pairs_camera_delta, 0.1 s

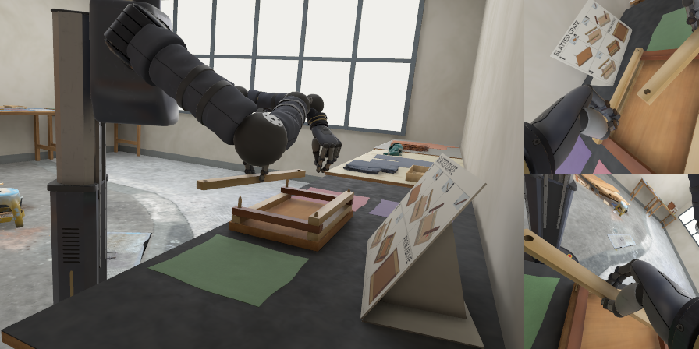R -14 3 1053, -7 98 19, -69 -19 70, 23, tips 16 27 124, 24 65 125, 6 65 125, -10 43 56, -22 42 51. L 185 -18 1211, -8 98 19, -44 -21 87, 0, tips 14 -38 123, 23 -46 124, 5 -49 124, -10 -41 60, -22 -40 55. Base. Camera 1160, 8 -98 -19

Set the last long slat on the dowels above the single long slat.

R: position x=+1 y=+0 z=+2 rotation rx=-0.2 ry=+0.0 rz=+0.1 grip=-15 thumb thumb_x=+1 thumb_y=+19 thumb_z=-6 index index_x=-1 index_y=-9 index_z=-2 middle middle_x=+0 middle_y=-8 middle_z=-3 ring ring_x=+0 ring_y=+0 ring_z=+0 little little_x=+1 little_y=-1 little_z=+1 | L: position x=+0 y=+1 z=+3 rotation rx=-0.2 ry=+0.0 rz=+0.0 thumb thumb_x=+1 thumb_y=-1 thumb_z=-1 index index_x=+1 index_y=-2 index_z=+1 middle middle_x=+0 middle_y=+0 middle_z=+0 ring ring_x=+0 ring_y=+0 ring_z=+0 little little_x=+1 little_y=+0 little_z=-1 | base forward=+18 left=+1 turn_left=+5.8
